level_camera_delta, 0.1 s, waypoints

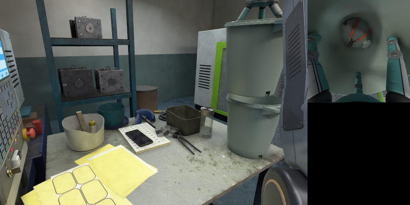R 349 -44 628, 3 99 12, -40 -10 91, 142, tips 0 -95 138, 71 41 148, -71 40 148. Camera 431, 0 29 96, 100 1 0

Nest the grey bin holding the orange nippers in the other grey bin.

R558535541501509500500t500472476i522519472m479520471
